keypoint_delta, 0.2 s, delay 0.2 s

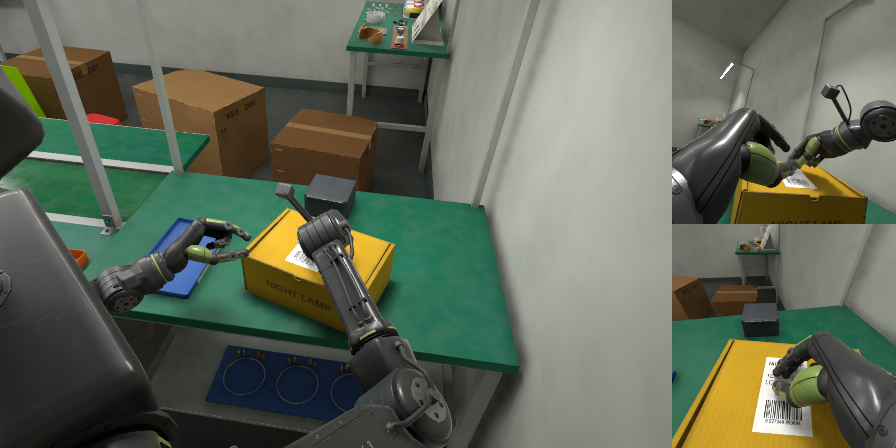R -27 582 691, -40 82 41, 63 -7 77, 6, tips 15 37 124, 23 56 126, 6 62 128, -10 40 66, -21 39 60. L -154 527 605, 96 24 11, -9 68 -73, 4, tips 15 -33 124, 16 -61 125, 7 -43 74, -10 -40 66, -22 -39 60. Base. Camera 716, 2 62 79, 100 -4 0

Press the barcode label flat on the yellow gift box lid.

R494500489503500504497501497t500500500i500500500m500494497r500500500l499500500 L499500499500503497501496503t500500500i500501500m500500500r500500500l500500500 B500500500
